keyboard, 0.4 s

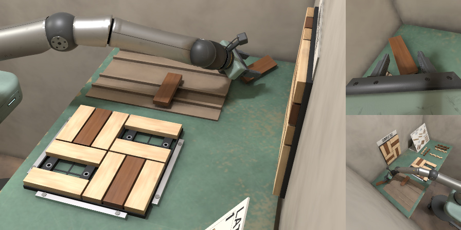R 229 708 1093, 71 50 50, 38 33 -86, 63. Camera 765, 0 64 77, 100 1 0

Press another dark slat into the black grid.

> d5 f23 w11
